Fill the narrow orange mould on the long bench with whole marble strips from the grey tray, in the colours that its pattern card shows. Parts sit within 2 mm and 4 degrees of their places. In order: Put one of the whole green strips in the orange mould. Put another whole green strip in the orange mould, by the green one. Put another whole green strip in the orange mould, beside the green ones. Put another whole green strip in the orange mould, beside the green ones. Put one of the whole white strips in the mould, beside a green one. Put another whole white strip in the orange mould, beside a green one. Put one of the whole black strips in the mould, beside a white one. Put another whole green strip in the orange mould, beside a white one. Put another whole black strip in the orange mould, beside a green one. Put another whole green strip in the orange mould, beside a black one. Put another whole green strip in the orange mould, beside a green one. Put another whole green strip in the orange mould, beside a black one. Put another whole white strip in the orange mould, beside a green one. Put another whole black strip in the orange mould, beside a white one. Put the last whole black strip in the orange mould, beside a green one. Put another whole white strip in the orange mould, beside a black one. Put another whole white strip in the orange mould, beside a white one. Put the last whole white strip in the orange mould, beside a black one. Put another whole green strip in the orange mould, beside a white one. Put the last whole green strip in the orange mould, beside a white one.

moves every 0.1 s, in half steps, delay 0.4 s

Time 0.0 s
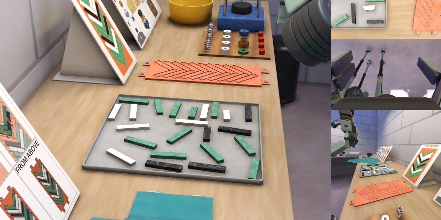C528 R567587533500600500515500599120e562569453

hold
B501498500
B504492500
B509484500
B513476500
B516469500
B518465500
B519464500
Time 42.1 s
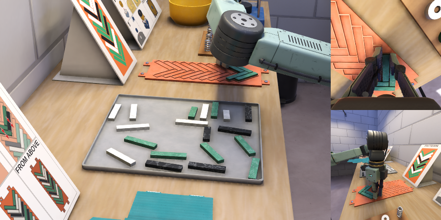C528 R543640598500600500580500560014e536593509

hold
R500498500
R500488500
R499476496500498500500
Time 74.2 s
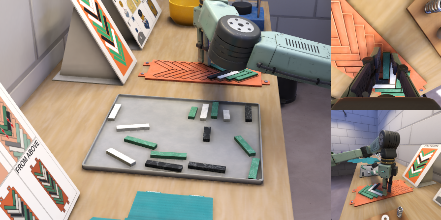C528 R531637598501600500578499562022e536596511

R522486395499412498500
R523490390499408498500
R523494390497410499500
R524498388497408499500
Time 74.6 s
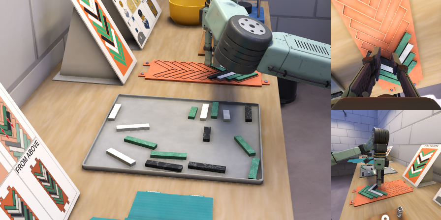C528 R534633582500600501541500591022e538591496

R525500389499408498500e580472395
R524504388499408498500
R523508390499410498500
R523512390499408498500
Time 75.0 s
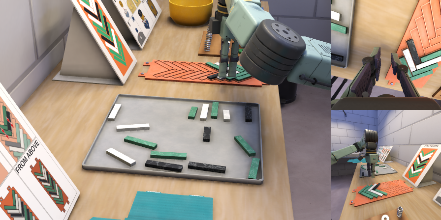C528 R539631558499600500474500597022e548586472

R523514392499410498500e595518420
R518516413497428499500e572530439
R511516437497448499500
R505514466499472498500
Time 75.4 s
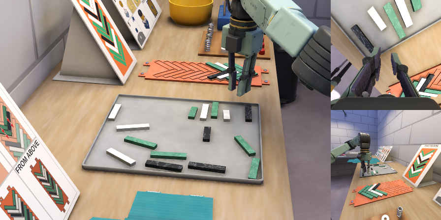C528 R544632534500600501418499557022e567581449

R503512490
hold
hold
hold
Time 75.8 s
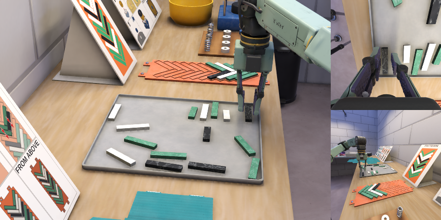C528 R548636517500600500401500512022e585585435

hold
R499510498
R499518496498502501500
R499518496
R500512500
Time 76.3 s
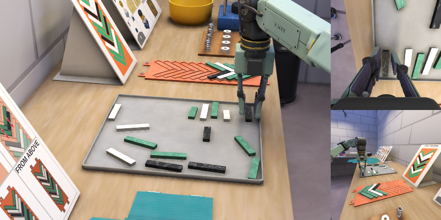C528 R548637516500600500401500511022e586586435

R500506500
R500502500
hold
R500500500500500500479
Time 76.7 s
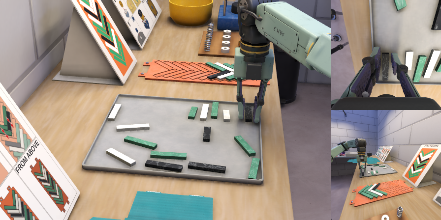C528 R548640516500600499401500512022e586587434

hold
hold
hold
hold
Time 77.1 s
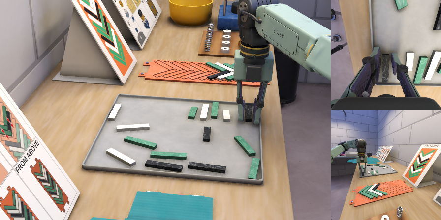C528 R548641516500600499401500512022e586587434

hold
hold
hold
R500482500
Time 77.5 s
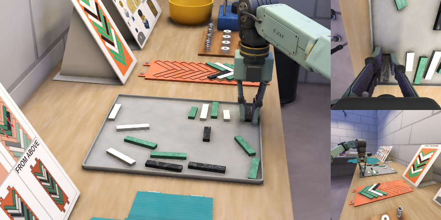C528 R548641516500600499401500512015e586587434

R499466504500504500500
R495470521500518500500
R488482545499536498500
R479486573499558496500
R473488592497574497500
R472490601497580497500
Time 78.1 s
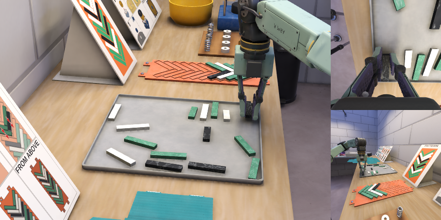C528 R548637516500600499401500513015e586586435

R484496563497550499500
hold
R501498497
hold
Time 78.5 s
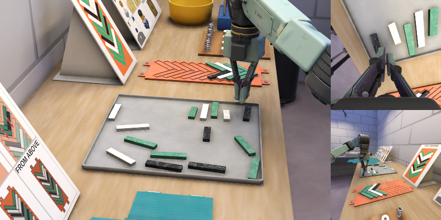C528 R544633530502600498414503551000e569585446

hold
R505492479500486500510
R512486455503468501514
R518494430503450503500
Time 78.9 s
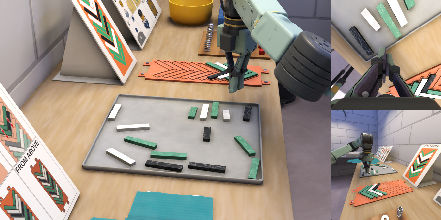C528 R542632538502600496428504569000e561585454

R521510414503438503519
R518522424503444501500
R513528442503456501500
R506524470501478502500
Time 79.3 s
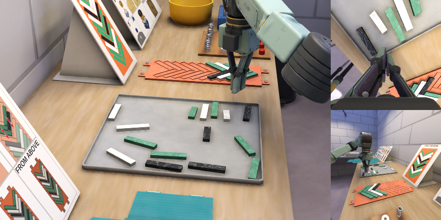C528 R543631534502600497420503560002e565585450

R503516490500492500500
hold
hold
hold
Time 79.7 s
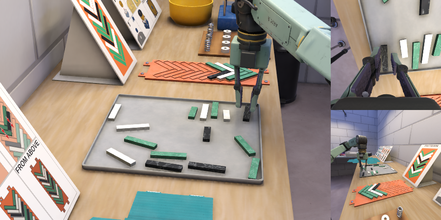C528 R547635518500600500403500524021e582587436

R499510498500502500500
R499518496500504500500
R499518498
R500512500
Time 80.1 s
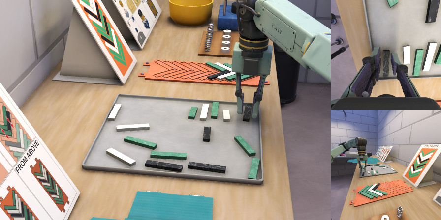C528 R547637517500600500402500521021e584588435

R500506500
hold
hold
R500500500498500501479
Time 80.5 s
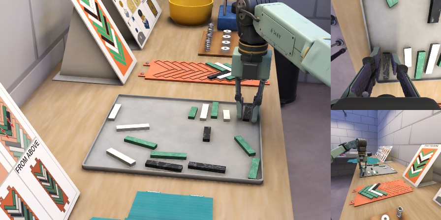C528 R547640516500600500403500522021e584590434

hold
R500500500500500500500
hold
hold
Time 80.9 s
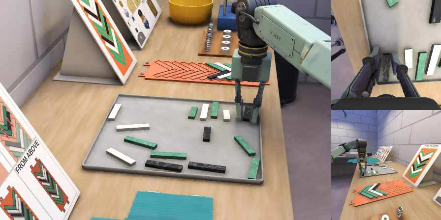C528 R547641516500600500403500522021e584590434

hold
hold
hold
R500482500
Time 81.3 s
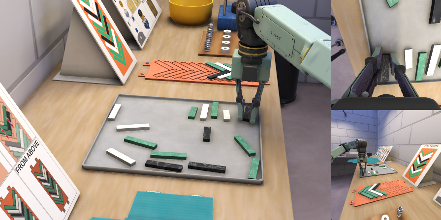C528 R547641516500600500403500522015e584590434

R499466504500504500500
R495470521499516498500
R488482545499534498500
R480486571497556499500
R475488592497572497500
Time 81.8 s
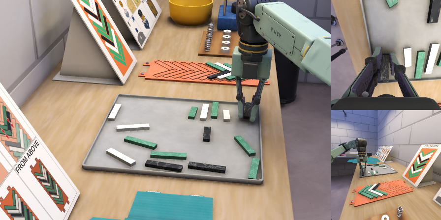C528 R547638516500600500403500523014e584589434

R473490605497580497500
R471490610497584499500
R471492610496586499500
R470496613496588501500
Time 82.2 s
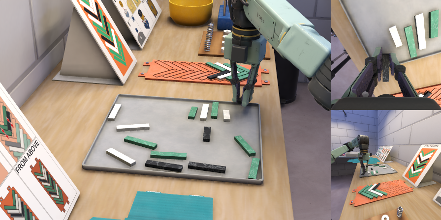C528 R544634528501600498415502553014e573587442

R470500613496586501500
R470502608496584501500e454506610
R471504610497586503500e472484606
R471506610499586504500e482480600
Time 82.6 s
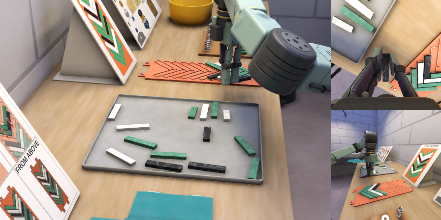C528 R538632553501600494465506593014e551588465

R469506611499586504500
R469510609499584504500
R474514588499568504500
R482514562502548506500
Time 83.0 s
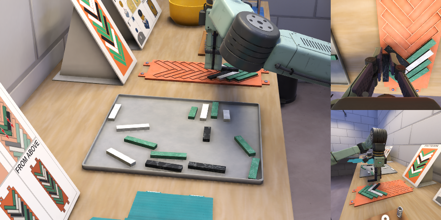C528 R531632577496600491528510595014e540588491

R490512531501526504500
R494510508501508502500
R497506499
R499502498502500499500
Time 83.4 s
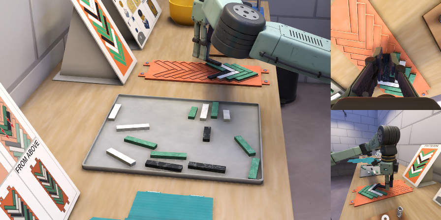C528 R526634598490599494575512565014e537589512

hold
hold
R500512500
R500522500
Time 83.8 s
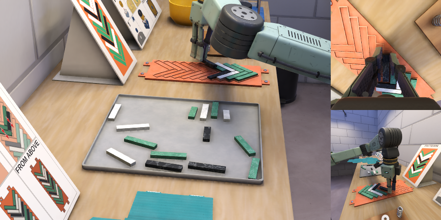C528 R525636601488599495579513560014e537591515

R501516497497498499500
R504508494
R504504499498500494500
R503504501501500491500
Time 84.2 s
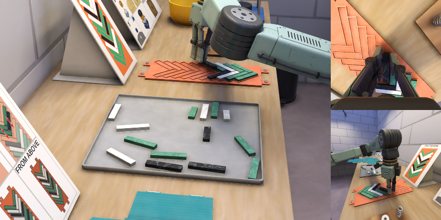C528 R525638601488599496579512560014e537591514

R500504500507500485500
R496504499511500483500
R496504499507500489500
R498502501503500497500
